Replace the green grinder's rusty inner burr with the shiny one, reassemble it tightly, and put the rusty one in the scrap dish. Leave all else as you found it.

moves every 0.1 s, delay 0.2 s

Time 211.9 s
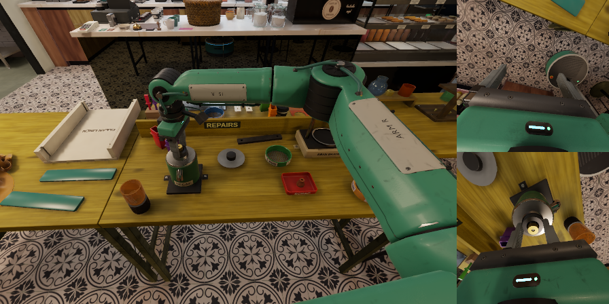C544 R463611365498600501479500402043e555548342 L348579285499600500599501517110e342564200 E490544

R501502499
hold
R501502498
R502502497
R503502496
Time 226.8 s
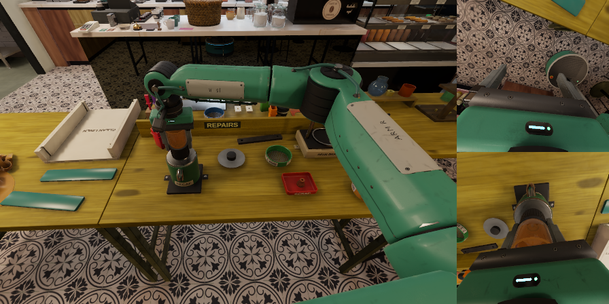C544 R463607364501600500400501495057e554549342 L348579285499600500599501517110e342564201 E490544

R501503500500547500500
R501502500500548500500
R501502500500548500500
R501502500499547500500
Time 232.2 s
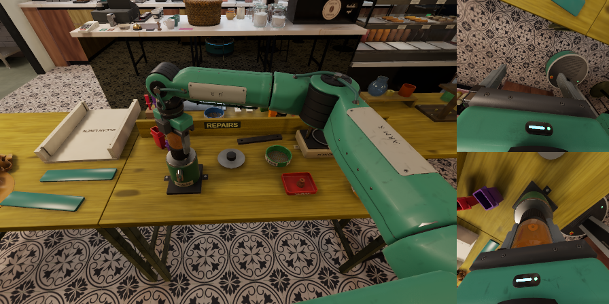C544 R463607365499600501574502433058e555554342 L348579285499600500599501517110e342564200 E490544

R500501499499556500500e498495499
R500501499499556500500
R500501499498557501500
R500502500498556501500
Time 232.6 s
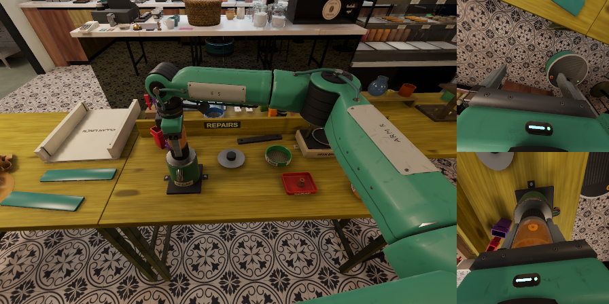C544 R463607364500600502501502400058e555552342 L348579285499600500599501517110e342564200 E490544

R500502500498556501500
R500502500498556501500
R500502500498556501500
R500502500498556501500
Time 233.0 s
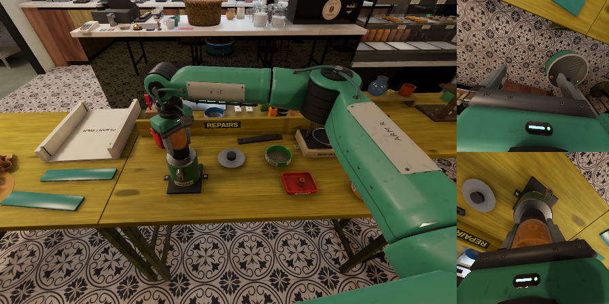C544 R463607365501600502427502432058e555550342 L348578285499600500599501517110e342564201 E490544

R500502500499557502500
R500502500499557502500
R500502500499556501500
R501502500499556501500
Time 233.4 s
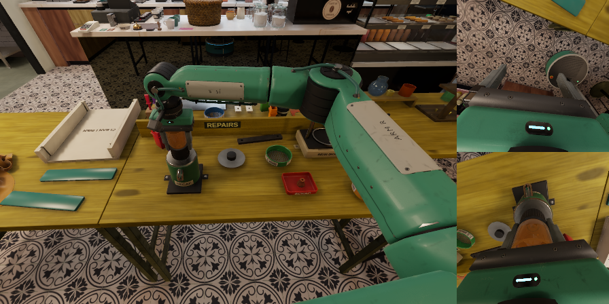C544 R463607364501600501400501509058e554549342 L348579285499600500599501517110e342564201 E490544

R501502500500556501500
R501502500500556501500
R501502500499556501500
R501502500499553501500
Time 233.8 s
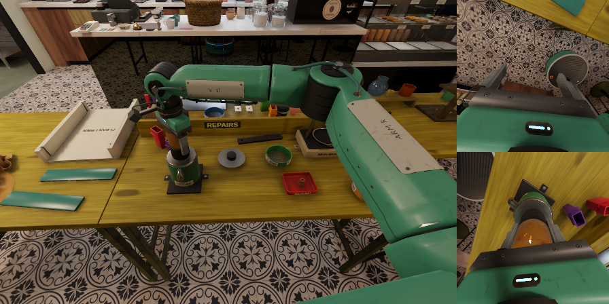C544 R463607364501600500439500579057e554548342 L348579285499600500599501517110e342564201 E490544

R501502499500533501500
R501502499500512500500
hold
hold
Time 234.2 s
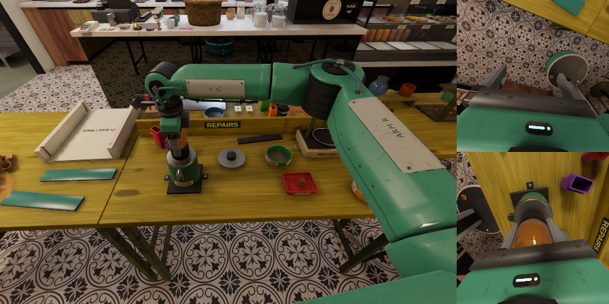C544 R463607364500600500495500600057e554547342 L348578285499600500599501517110e342564200 E490544

R501499499
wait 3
R501500499500477500511
R502501499500454501500
R502501499500445501500
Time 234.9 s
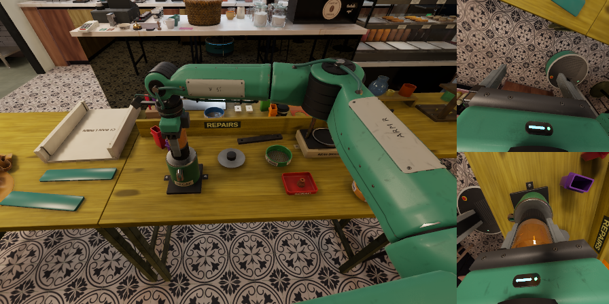C544 R463607364500600500492500600058e554547342 L348578285499600500599501517110e342564200 E490544

R502500500501444500500
R501499500501444500500
R501499499501444500500
R501499499501444501500
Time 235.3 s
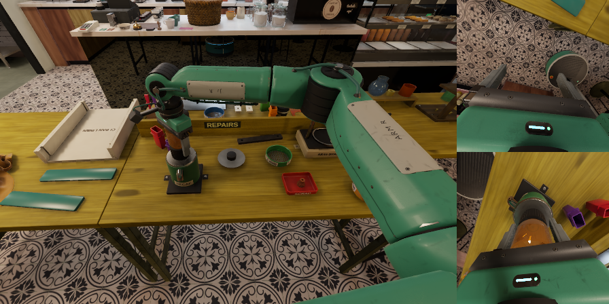C544 R463608364500600500422500563068e555549342 L348578285499600500599501517110e342564200 E490544

R501499499501444501500
R502498499501444500500
R501498499501444500500
R501499500501444500500
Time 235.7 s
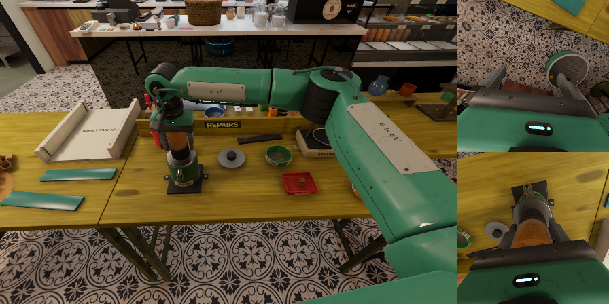C544 R463608364500600501400500495068e555551342 L348578285499600500599501517110e342564200 E490544

R501499500501444501500
R501499499501444501500
R501499499501444500500
R501499499501444500500
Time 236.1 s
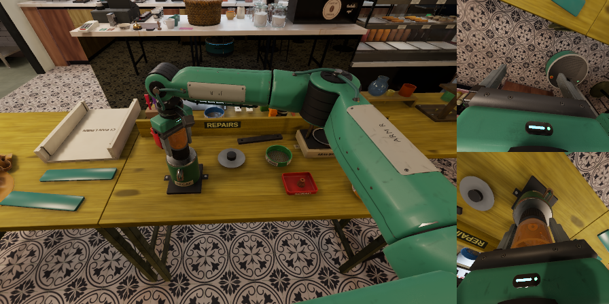C544 R463608364500600501445501417068e555552342 L348579285499600500599500517110e342564200 E490544

R501499499500444500500
R502499499500444500500
R501499499501444500500
R501499499501444500500
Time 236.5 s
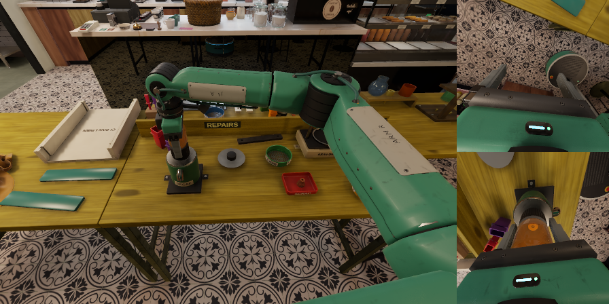C544 R463608364499600501524501403068e555553342 L348578285499600500599501517110e342564200 E490544

R501498499501444500500
R501498500501444501500
R501499500501444501500
R502499499501444500500
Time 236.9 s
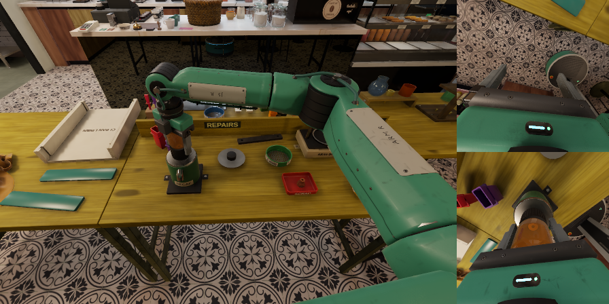C544 R463607364499600501588501453068e555554342 L348579285499600500599501517110e342564200 E490544

R502499499501444500500
R501499499501444500500
R501499499501444500500
R501499499501444500500
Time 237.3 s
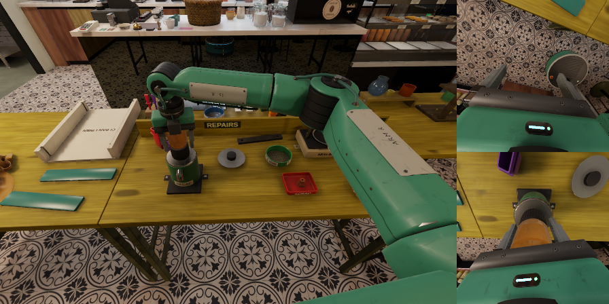C544 R463607364498600501594501533068e556555342 L348578285499600500599501517110e342564200 E490544

R501499499500452500482
R501499499500490500500
R502499499500531500500
R501499499499552500500
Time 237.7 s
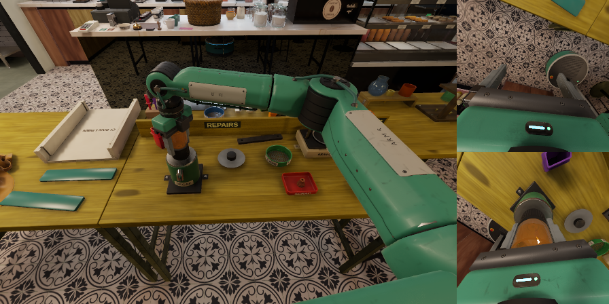C544 R463607364499600500550501586058e555556342 L348578285499600500599501517110e342564200 E490544

R501499499499556500500e497497500
R501499499499556500504
R501499499499556500500
R501500499498556500500
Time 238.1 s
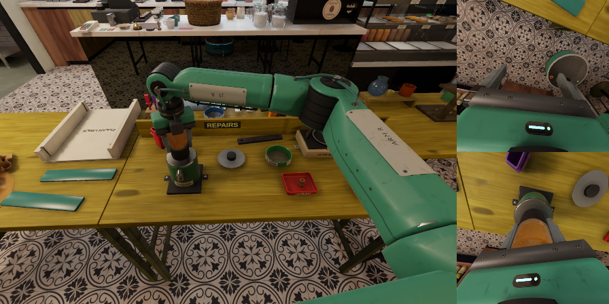C544 R463608364499600501595501530058e556556342 L348579285499600500599501517110e342564200 E490544

R501500499498556500500
R501500499499556500500
R500500499499556501500
R500501499498556501500
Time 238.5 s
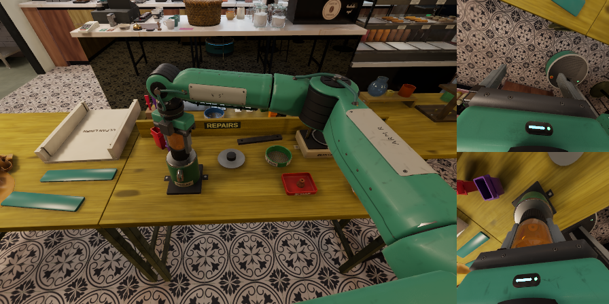C544 R463608364499600502591501459058e555555342 L348579285499600500599501517110e342564200 E490544

R500501499498556501500e498496499
R500501499498557501500
R500501499498557501500
R500502500498556501500
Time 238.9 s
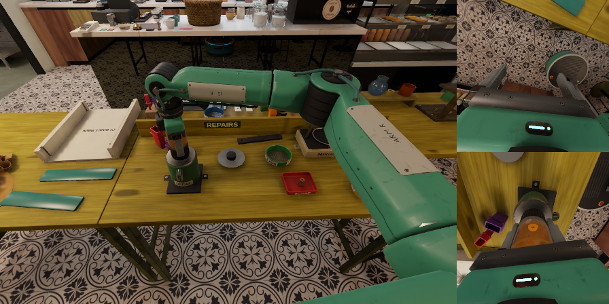C544 R463606365500600502522502402058e555551342 L348578285499600500599501517110e342563201 E490544

R500502500498556501500
R500502500499556502500
R500502500499556502500
R500502500499556502500
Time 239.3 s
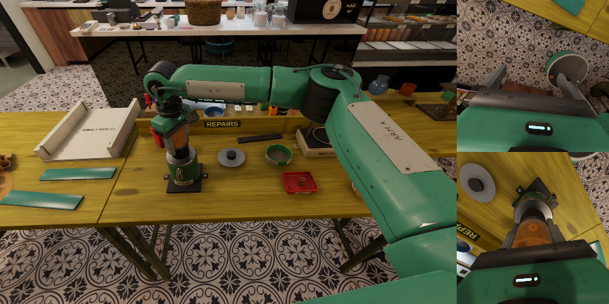C544 R463606365501600502442503418058e554550342 L348577285499600500599501517110e342563201 E490544

R500502500499556502500
R500502500499556502500
R500502500499556502500
R501502500499556502500
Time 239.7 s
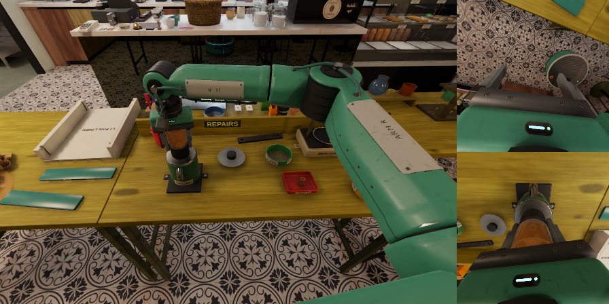C544 R463606364502600502403502477058e554549342 L348577285499600500599501517110e342563201 E490544

R501502500499556502500
R501502500500557501500
R501502500500557501500
R501502500500556501500
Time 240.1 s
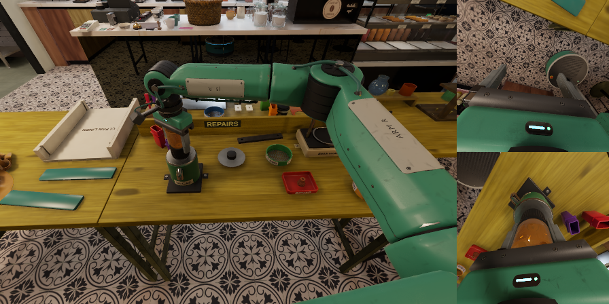C544 R463606364501600500424501565058e554548342 L348577285499600500599501517110e342563201 E490544

R501502499499552500500
R501502499499533500500
hold
R501502499500502500500
